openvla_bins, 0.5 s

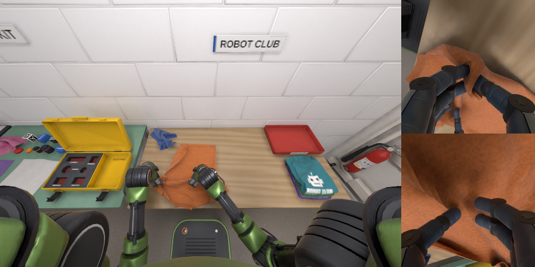R -50 275 797, -46 55 70, -27 66 -70, 16, tips 0 -17 146, 12 16 147, -12 15 146. L -225 249 717, 14 61 78, -37 -70 61, 0, tips 0 10 146, 12 -5 147, -12 -5 147. Base. Head 0 52. Camera 856, 0 -62 -79

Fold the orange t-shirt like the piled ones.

132 71 170 139 139 106 33 128 128 128 128 128 128 128 128 128 134 127 129 128 133 133 0 128 128 128 128 128 128 128 128 128 128 128 128 128 128
